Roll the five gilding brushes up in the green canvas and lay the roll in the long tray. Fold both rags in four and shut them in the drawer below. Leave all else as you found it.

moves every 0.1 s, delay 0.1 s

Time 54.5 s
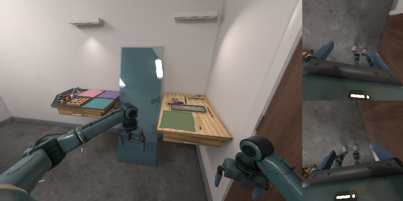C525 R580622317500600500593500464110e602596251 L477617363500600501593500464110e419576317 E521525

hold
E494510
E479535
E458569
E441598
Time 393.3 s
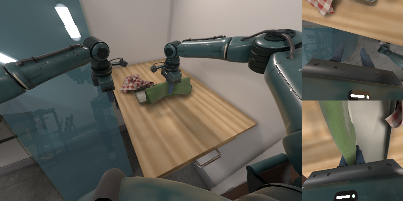C542 R525595378500600500459500591018e576525325 L456585354494599512541514410049e412536289 E484542

R498500505e493498502
R498499506
R497500506
R497501505
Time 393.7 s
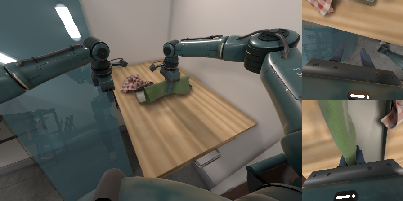C542 R524596381500600500459500591018e573525326 L456585354494599512541514410049e412536289 E484542

R498500505
R498500506
R497500506
R497500505
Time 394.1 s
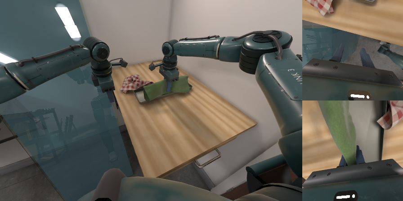C542 R523596383500600500459500591018e570526327 L456585354494599512541514410049e412536289 E484542

R498499505
R498500505
R497500506
R497500505
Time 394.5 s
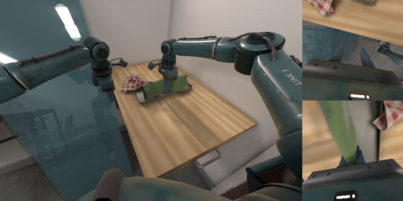C542 R522596385500600500459500591018e567527327 L456585354494599512541514410049e412536289 E484542

R498501505
R498502505
R498503505
R498503505
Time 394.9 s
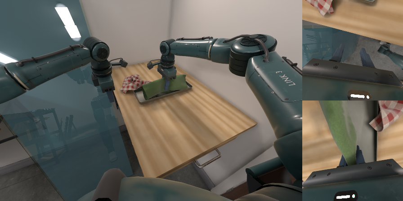C542 R521597387500600500459500591018e565529328 L456585354494599512541514410049e412536289 E484542

R498503505
R498502504
hold
hold
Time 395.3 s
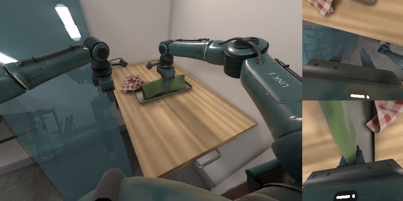C542 R521598389500600500459500591018e563530328 L456585354494599512541514410049e412536289 E484542

hold
hold
hold
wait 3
R500501502
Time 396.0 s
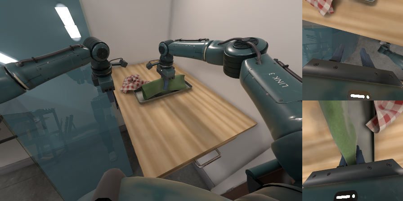C542 R521598389500600500459500591018e563530328 L456585354494599512541514410049e412536289 E484542

R499502503
R498503504
R497503504
R497504504
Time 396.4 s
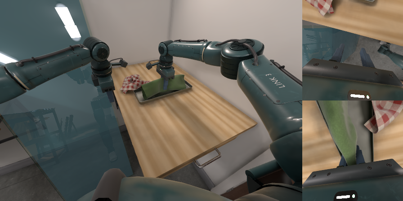C542 R520599391500600500459500591018e560531329 L456585354494599512541514410049e412536289 E484542

R498504504
R499503504
R498503504
R498503505
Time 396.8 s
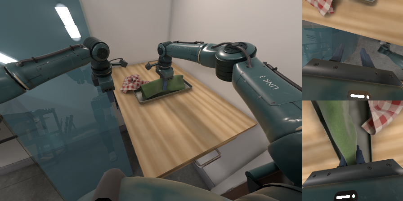C542 R519600392500600500459500591018e557533329 L456585354494599512541514410049e412536289 E484542

R498504505
R498504504
R498504504
R500500499
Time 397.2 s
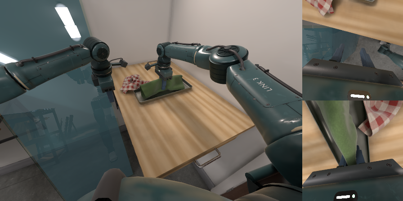C542 R518601394500600501459500591018e554535329 L456585354494599512541514410049e412536289 E484542

hold
hold
hold
hold
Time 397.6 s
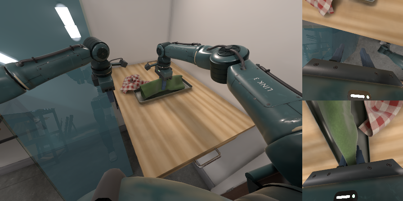C542 R518601394501600501459500591018e555535329 L456585354494599512541514410049e412536289 E484542

hold
hold
hold
R500500500500500500504
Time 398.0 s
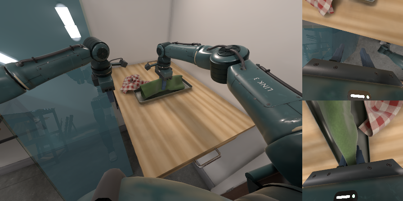C542 R518601394500600501459500591018e555535329 L456585354494599512541514410049e412536289 E484542

R500501500
R500501501499500500503
R500502501
R499502501500500500504
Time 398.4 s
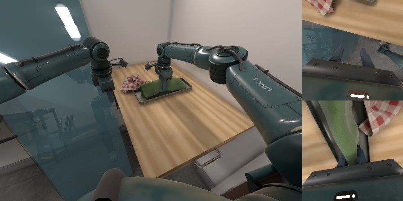C542 R519602394501600500459500591024e554535329 L456585354494599512541514410049e412536289 E484542

R499503501
R500502500500500500505
R500502499
R501502499500500500505
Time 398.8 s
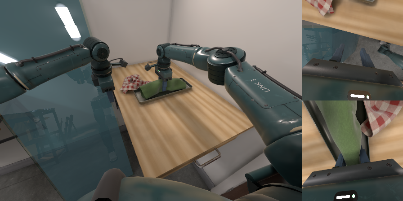C542 R518602394500600500459500591033e554536329 L456585354494599512541514410049e412536289 E484542

R501502499
R501502499500500500505
hold
R501500498500500500505
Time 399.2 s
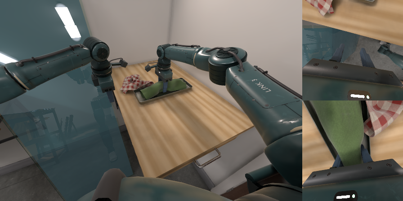C542 R519603393500600500459500591043e555536329 L456585354494599512541514410049e412536289 E484542

R501500498
R501500498500500500506
R501500498
R501500498500500500506
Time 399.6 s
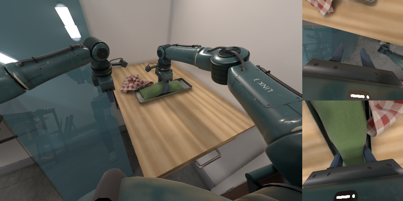C542 R519603392501600500458500591054e556536329 L456585354494599512541514410049e412536289 E484542

R501500498
R500500498500500500504
hold
R501500499
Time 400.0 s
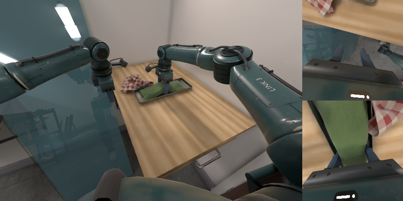C542 R519603392501600500459500591064e557535329 L456585354494599512541514410049e412536289 E484542

hold
hold
hold
hold
R500498499500500500508
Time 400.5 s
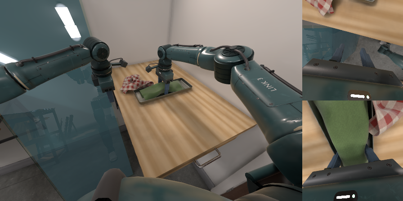C542 R520603392500600500459500591064e558535329 L456585354494599512541514410049e412536289 E484542

R500495498500500500511
R500489498
R500484499
R501481498
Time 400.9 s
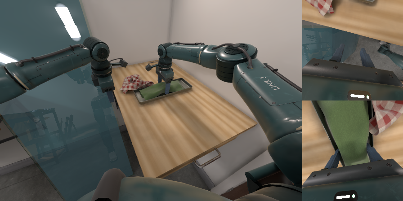C542 R520599391500600500459500591075e559533329 L456585354494599512541514410049e412536289 E484542

R502482497500500500504
R503482497
R503482496
R504482496e507488498
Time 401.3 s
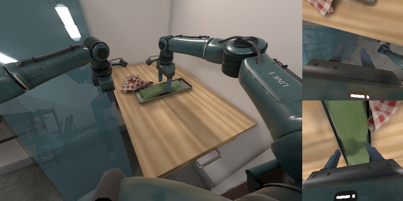C542 R521591390500600500458500591079e563529328 L456585354494599512541514410049e412536289 E484542

R504483495e508487497
R506486492e512489497
R508488489e516489496
R510488489
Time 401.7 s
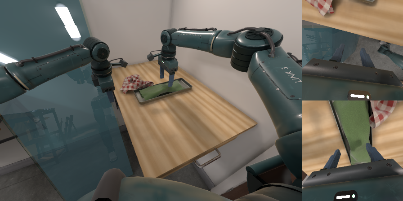C542 R523586387500600500459500591079e566525327 L456585354494599512541514410049e412536289 E484542

R509489489
R508491490
R506493493
hold
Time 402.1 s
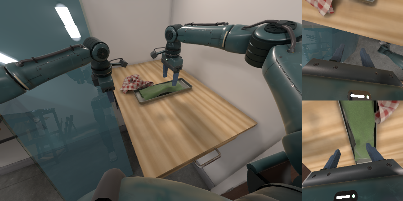C542 R526582383500600500459500591079e573521325 L456585354494599512541514410049e412536289 E484542

hold
hold
hold
R497504503
R493510508500500500497
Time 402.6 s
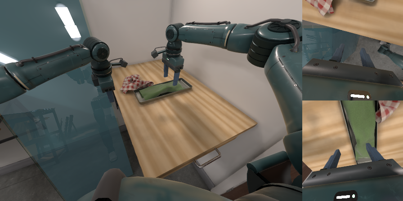C542 R526582383500600500459500591079e573521325 L456585354494599512541514410049e412536289 E484542

R488516513
R486520516
R488524515
R491527511
